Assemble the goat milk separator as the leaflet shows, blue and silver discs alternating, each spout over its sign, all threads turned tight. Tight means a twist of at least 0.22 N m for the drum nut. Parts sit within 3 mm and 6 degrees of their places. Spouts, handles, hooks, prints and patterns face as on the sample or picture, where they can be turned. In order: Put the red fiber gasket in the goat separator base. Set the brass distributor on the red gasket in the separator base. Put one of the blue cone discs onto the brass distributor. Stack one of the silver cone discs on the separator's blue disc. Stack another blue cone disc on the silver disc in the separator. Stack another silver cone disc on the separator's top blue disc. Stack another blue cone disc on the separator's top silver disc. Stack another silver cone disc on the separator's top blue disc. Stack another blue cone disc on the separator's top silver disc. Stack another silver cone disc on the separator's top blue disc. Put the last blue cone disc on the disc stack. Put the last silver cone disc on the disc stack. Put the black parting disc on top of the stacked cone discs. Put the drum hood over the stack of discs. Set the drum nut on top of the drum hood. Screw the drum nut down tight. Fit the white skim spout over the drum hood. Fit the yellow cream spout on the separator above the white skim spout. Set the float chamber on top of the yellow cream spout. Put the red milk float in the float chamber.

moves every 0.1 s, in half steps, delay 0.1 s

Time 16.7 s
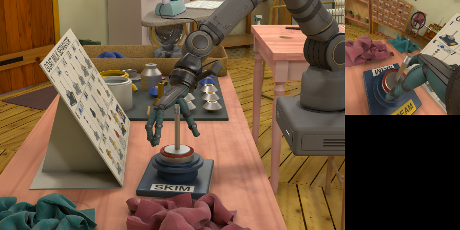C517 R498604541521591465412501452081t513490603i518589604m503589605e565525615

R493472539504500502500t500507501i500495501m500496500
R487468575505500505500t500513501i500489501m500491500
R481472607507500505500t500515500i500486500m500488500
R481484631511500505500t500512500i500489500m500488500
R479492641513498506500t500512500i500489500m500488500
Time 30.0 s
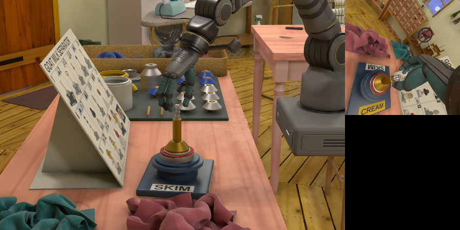C517 R500585539496600502427499432034t512516605i517563605m503562606e572521614

hold
Rt500497501i500504501m500497498
Rt500489501i498513501m501485489
Rt500480500i496521500m501477474
Rt500478498i496521497m501481467
Rt500484498m501490473
Rm501497484
hold
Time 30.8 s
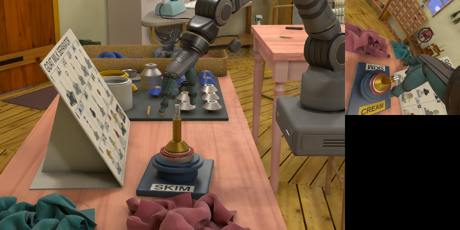C517 R500585539496600502427499432057t512491604i513585605m505537568e572521614

Rm500500496
Rm500500498
hold
R497496506
R491486521498504498500
R481476544496508498500t501507501i500497500
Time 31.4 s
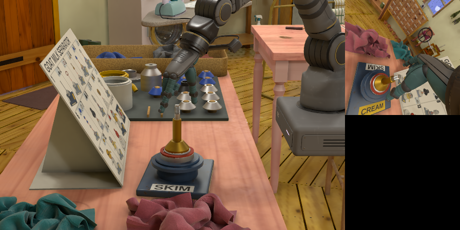C517 R499585540496600502427499432059t512490603i513585605m505537563e572521614

R467480579495516495500t501509501i500495500
R455490609493520493500t500508501i499497500
R446502631491526493500t500505500i500500499
R443510642491528493500i500502498
R445516645491528493500
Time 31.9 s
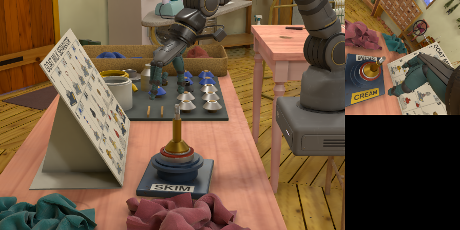C517 R492583557500600498419499441045t513500604i513578607m505537563e573519620

R448518647491528493500t500505501i500502500m500500499
R452520649489528493500t500519500i500486501m500500497
R456518650489528493500t500503500i500497500m500499500
R460520650489530495500t500511499i500487499m500500499
R464520651489530495500t500490499i500506498m500500501
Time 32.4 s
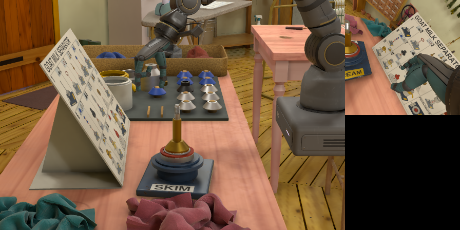C517 R483586585504599490410499457032t513510605i513572607m505536562e573517630

R468520653489530495500
R472520654489528495500t500490500m500500501
R478520654488528497500
R482520655488528497500
R488520656488530497500e496504536
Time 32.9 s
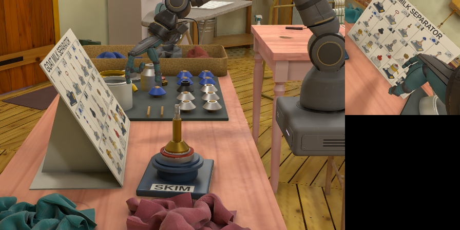C517 R476591617504598480403499478043t513501605i513577605m505537562e572517640

R492520654488530497500
R498520655488530499500
R504520656488530499500
R508520654488528501500
R512520654488528501500
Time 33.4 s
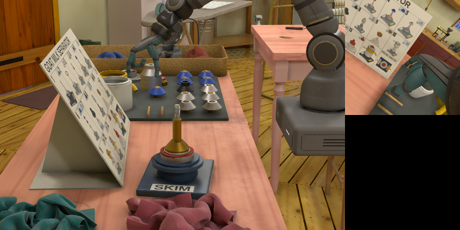C517 R476595647500596472400500498043t513501605i513577605m505537562e571518648

R518520653488528501500
R522522654488528501500
R527524650490528501500
R529530648490528501500
R529542642490526501500
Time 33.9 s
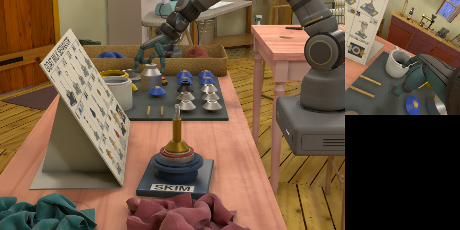C517 R480599677494593465401500517043t513501605i513577605m505537562e571522658

R527554632490524501500
R521564599492518501500
R513562564496512502500
R506544531
R503524512
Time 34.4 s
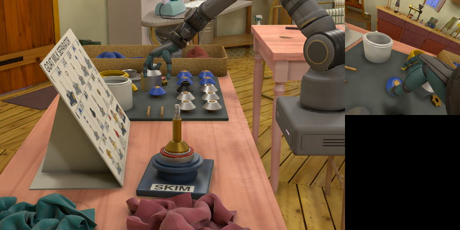C517 R483609695489591461404500528043t513501605i513577605m505537562e569528667

R500510504500502500500
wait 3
R500498500
hold
R500498498
hold
hold
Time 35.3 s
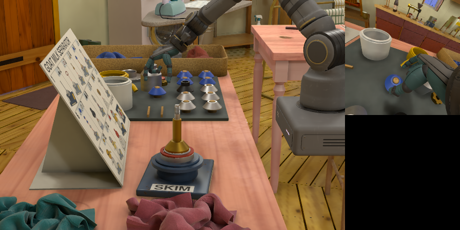C517 R483611696488591461404500529043t513501605i513577605m505537562e568529669

R500500498
hold
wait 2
R500512500
R500524498
R500538498
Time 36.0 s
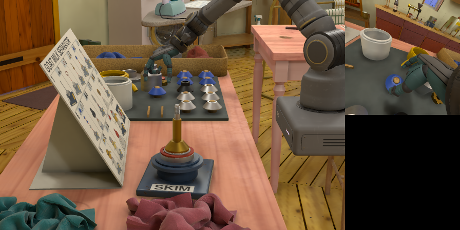C517 R484612696488591461404500529043t513501605i513577605m505537562e568529669

R500546498
R500546500
R500540500
R500528500
hold
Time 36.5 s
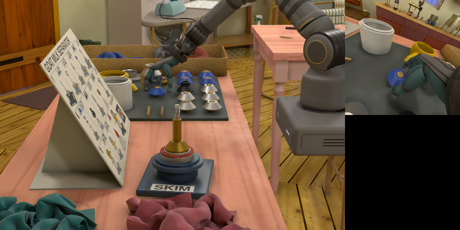C517 R484620695489591461404500529043t513501605i513577605m505537562e567533672

hold
Rt500502500i500495501
Rt500504500i500494501
Ri500495500
Rt500504500
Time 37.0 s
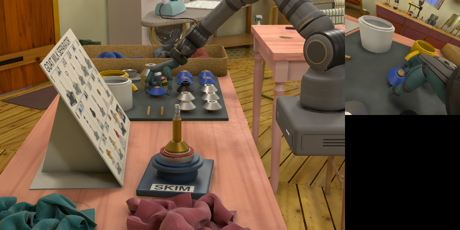C517 R484621695488591461404500529038t513503605i513572606m505537562e567533673

Rt500499500i500501500
Rt500499500i500500501
Rt500501500i500498500m500500499
hold
hold
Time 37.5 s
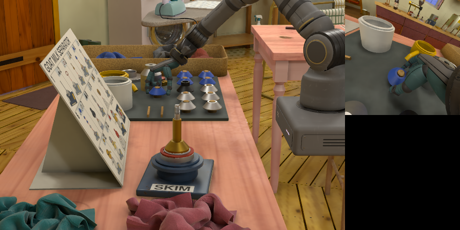C517 R484621695488591461404500529037t513504605i513572605m505537561e567533673

hold
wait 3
R500492500
R500476500
R499456488500498500500
R500436464500496500500
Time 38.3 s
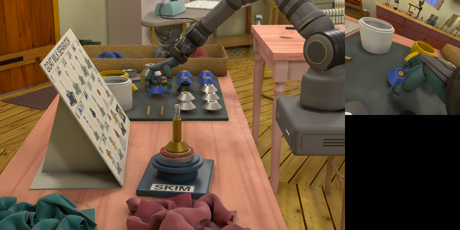C517 R484619695488591461404500529037t513504605i513572605m505537561e567533672

R500430432500492500500
R502434398500486500500
R501446375500484500500
R502456363500482500500
R503462357500482500500
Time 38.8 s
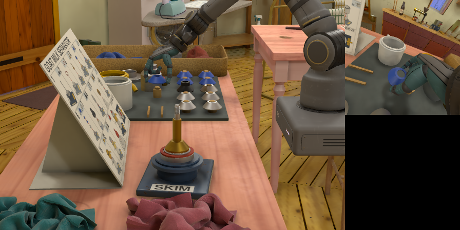C517 R484607676491591461402500521037t513504605i513572605m505537561e572523661

R505466358498482500500
R507466358498480500500
R507466358498480500500
R507466356500480500500
R509466356500482500500
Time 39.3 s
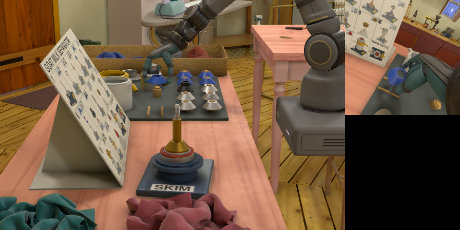C517 R485600648496591459400500508037t513504605i513572605m505537561e577516650

R509466358500482500500
R511466358498482500500
R511466358498480498500
R513466357498480498500
R513466359498480500500
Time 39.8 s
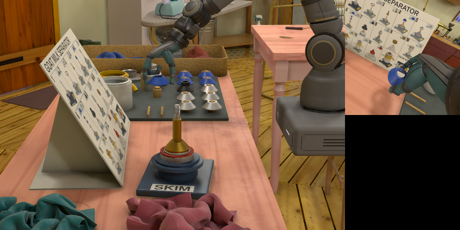C517 R487593620502591459400500496037t513504605i513572605m505537561e581514642

R515464359500482500500
R515466359500482500500
R517464357500482500500
R517466357498482500500
R517464357498482500500
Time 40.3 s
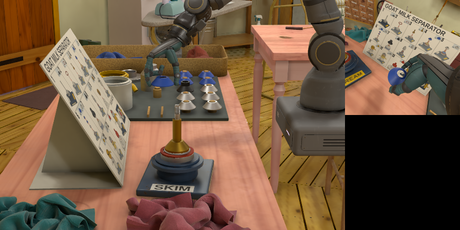C517 R491587592507591460401501483037t513504605i513572605m505537561e582513636

R519466359498480500500
R521466359498480500500
R523466360498482500500
R523466360498482500500
R523470360498482500500
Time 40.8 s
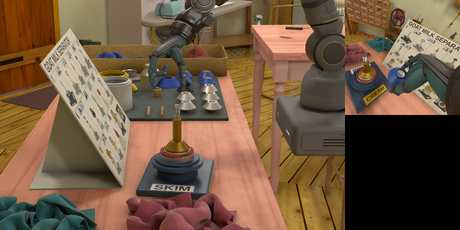C517 R495580564513591460404501471037t513504605i513572605m505537561e578515630

R523478360498482502500
R521494376500484500500
R517512403500488502500
R511520439500492500500
R506516468
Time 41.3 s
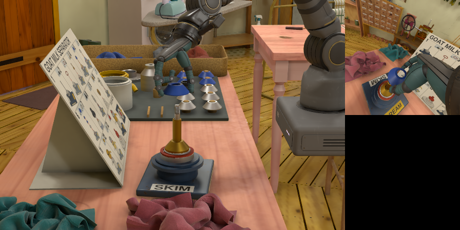C517 R498579542516591462408501462037t513504605i513572605m505537561e573518623

R501508488498498500500
hold
hold
hold
hold
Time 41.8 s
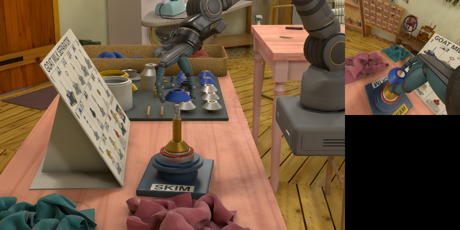C517 R499581540517591462408500460037t513504605i513572605m505537561e571519621

hold
R499500506
hold
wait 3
R498520502504500500500
R498542500508500501500
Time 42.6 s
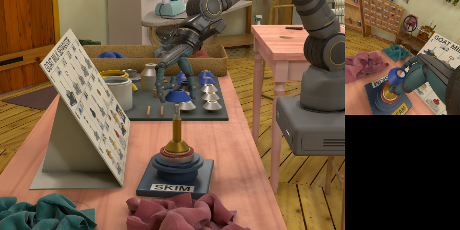C517 R499581540517591462408500460037t513504605i513572605m505537561e571519621

R498566500
R500576500
R500566502
R500550502
R500534502
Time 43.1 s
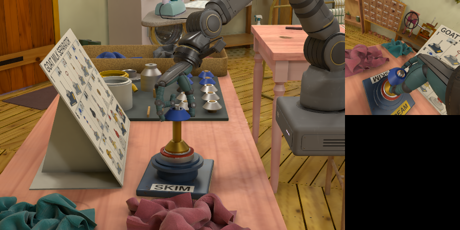C517 R499592540517592465408502460037t513504605i513572605m505537561e568522619

R500532502
R500546502
R500560502
R500560502
R500548502t500501500
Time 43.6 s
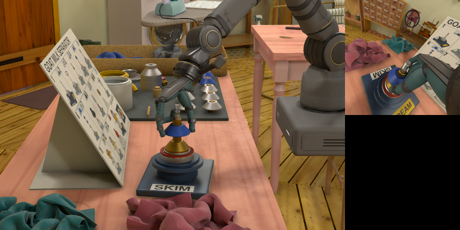C517 R499601540517592465408502460037t513504605i513572605m505537561e565524618

R500530502t500501500i500499500
Rt500499500i500501500
R500506502t500498500i500502500
Rt500497500i500503500
Rt500497500i500505500
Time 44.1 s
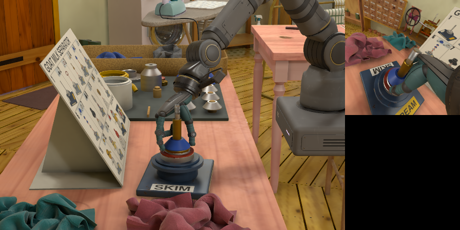C517 R499607540517592465408501460039t513503605i513573605m505537561e563526617

Rt500499500m500500501
hold
hold
hold
R496484520
R491472541
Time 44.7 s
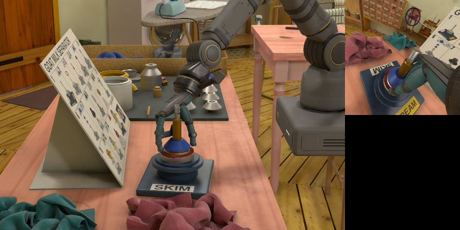C517 R499607540517592465408501460043t513501605i513577605m505537562e563526617

R480470580
R472478614498498500500
R467490639
R468498649498496500500
R474504654
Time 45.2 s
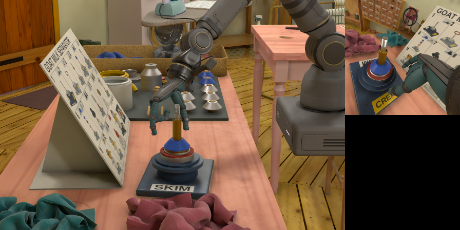C517 R494604561517592464409501460043t513501605i513577605m505537562e562523633

R478506654500496500500
R483506657
R489508658500496500500
R497508659
R504508658498496500500
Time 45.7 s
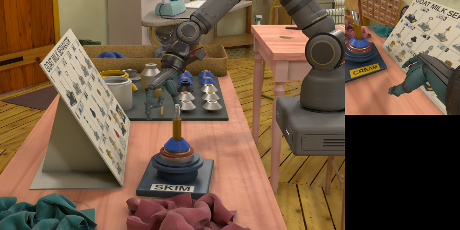C517 R491605588517592465409501458043t513501605i513577605m505537562e564523649

R512508656
R516508657498496500500
R524508656
R530508655
R536508651500496498500
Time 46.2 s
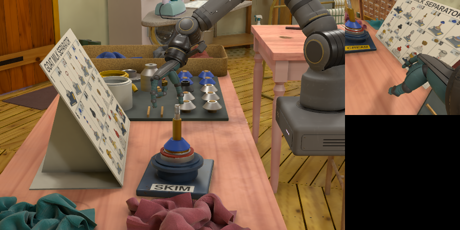C517 R494607618518592464410500456043t513501605i513577605m505537562e572526667

R543508648
R547508647500496500500
R548512643
R542516620
R534522591500498498500
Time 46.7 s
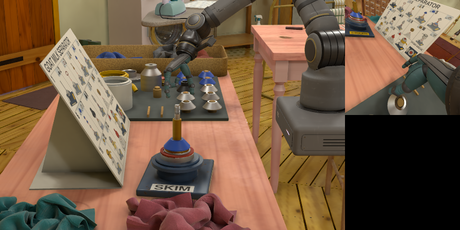C517 R502608647518592464411500454043t513501605i513577605m505537562e583528678

R520518555500498498500
hold
R503504510
hold
hold
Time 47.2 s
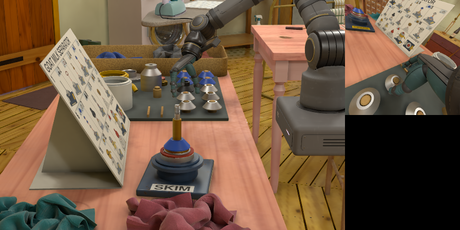C517 R506611656519591464412500453043t513501605i513577605m505537562e586531681

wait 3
R498500498
hold
hold
R498512498
R498526498498500500500
R500540498
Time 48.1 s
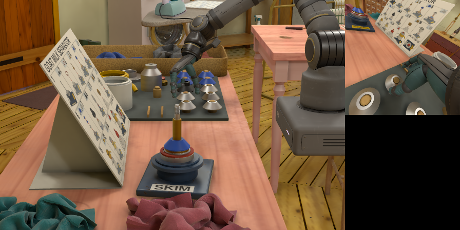C517 R505613656519591464412500453043t513501605i513577605m505537562e586532682

R500546498
R500546498
R500540500
R500528500
hold
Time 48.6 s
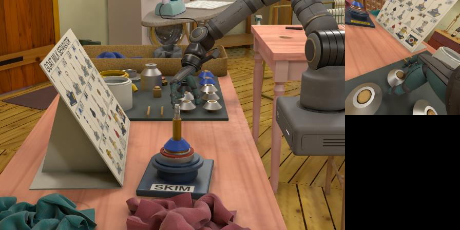C517 R506621656519591463412500453043t513501605i513577605m505537562e583536685

hold
Rt500502500i500497500
Rt500504500i500495500
Rt500504500i500495500
Rt500504500i500496500
Rt500501500i500499500
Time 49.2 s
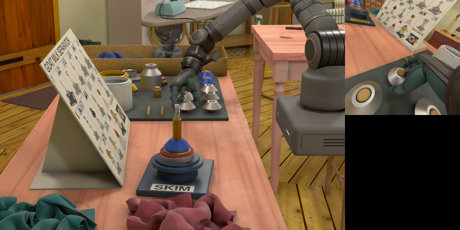C517 R506622656519591464412500453037t513505605i513573605m505537562e583536685

Ri500499500m500500499
Ri500498500
hold
Rt500501500
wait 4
R498490500
R498476500
R495456489
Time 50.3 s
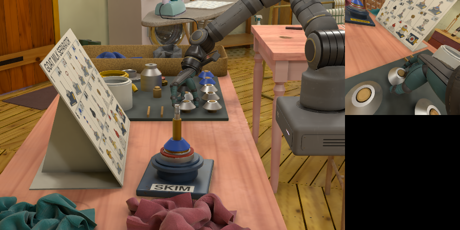C517 R506621656519591464412500453037t513505605i513572605m505537561e583536685

R488436468
R477426437
R467430407500502500500
R459440386
R456448376
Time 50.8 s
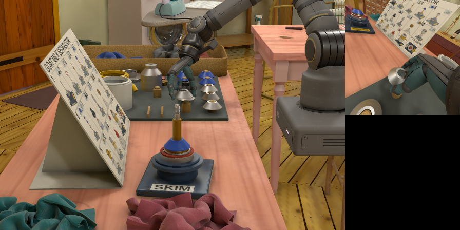C517 R502609646519591464412500453037t513505605i513572605m505537561e582528677

R457454370500504500500
R461456367
R466456363
R470456364500502502500
R474456362498504502500
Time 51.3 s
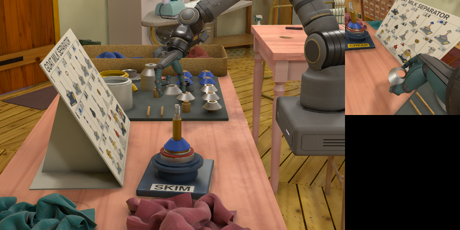C517 R494600621519591464411501455037t513505605i513572605m505537561e575523665

R480456363
R486454361
R492456362500502500500
R498454361500504500500
R504456362
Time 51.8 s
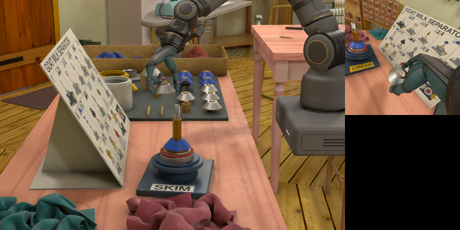C517 R491592596518591463410500456037t513505605i513572605m505537561e571520655

R508454362
R514456363498504502500
R520456363
R526456362
R530460363500502500500
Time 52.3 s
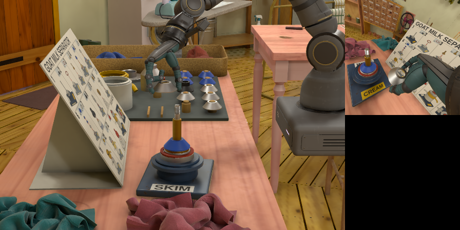C517 R493583566517591463409500459037t513505605i513572605m505537561e570518637

R532468363500504500500
R528484378
R523506406
R515516441
R507516471
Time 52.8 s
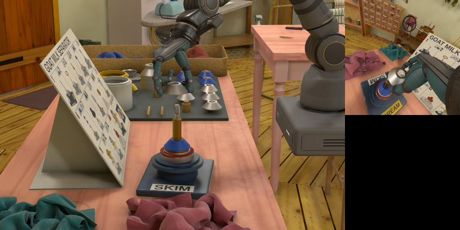C517 R498579544516591463408500460037t513505605i513572605m505537561e569519626

R503508488
hold
hold
hold
hold
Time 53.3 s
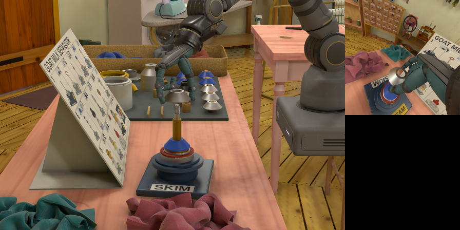C517 R499581540516591462408500460037t513505605i513572605m505537561e568520624

R500498502
hold
R500496504
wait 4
R500520504502500502500
R500544504
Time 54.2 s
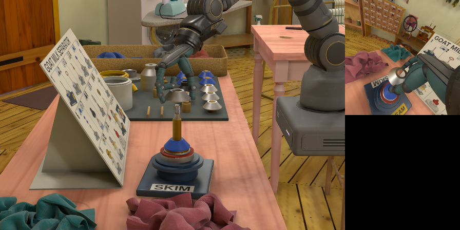C517 R499581540516591462408500460037t513505605i513572605m505537561e568520624

R500568502
R500576502502500502500
R500564502
R500546502
R502532502
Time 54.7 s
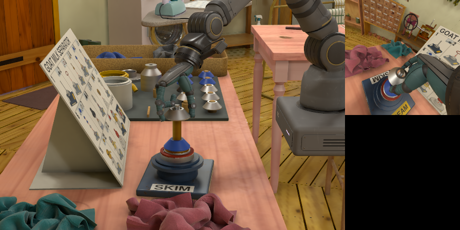C517 R499593540515592464408499460037t513505605i513572605m505537561e565522622

R500530502
R500544502
R500556502
R500556502
R500546502i500499500
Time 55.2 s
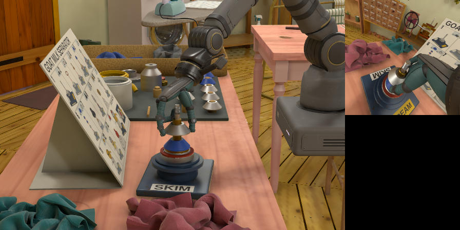C517 R499600540515592464408499460037t513505605i513572605m505537561e564524621

R500528502
Rt500499500i500501500
Rt500498500i500502500
Rt500497500i500503500
Rt500496500i500505500
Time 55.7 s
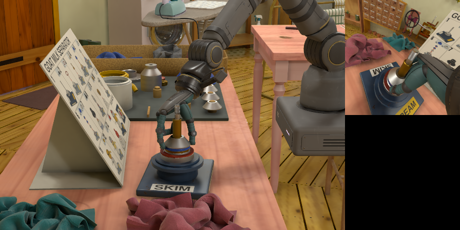C517 R499607540515592464408499460039t513504605i513573605m505537561e562526620

Rt500498500m500500501
hold
hold
hold
R496484520500502500500
R489472543500506500500
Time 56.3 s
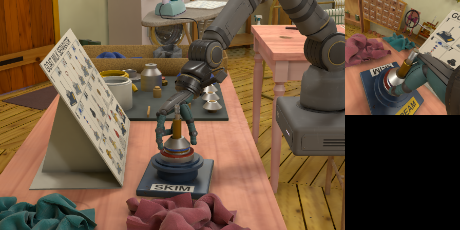C517 R499607540515592464408499460043t513501605i513577605m505537562e562526620

R478468580500512500500
R471474611498516498500
R466486637500520498500
R464494649500522498500
R466498651500522500500
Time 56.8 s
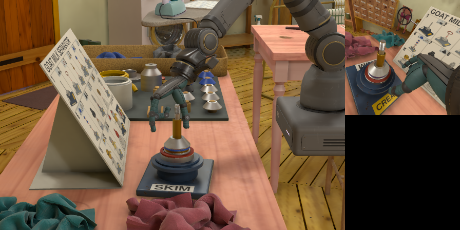C517 R494602558512592462405499469043t513501605i513577605m505537562e564522629

R470502654500522500500
R472502654500524500500
R476502654500524500500
R478502654500524500500
R482502655500524500500
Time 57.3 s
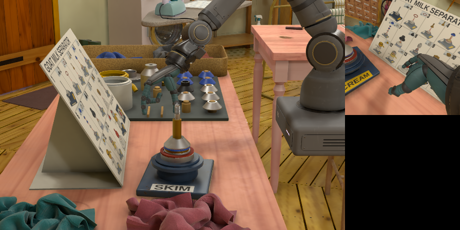C517 R488602590505592461401499486043t513501605i513577605m505537562e570519646

R485502657500524498500
R489502658500524498500
R493502658500522498500
R496502657500522500500e536512571
R500504657500524500500
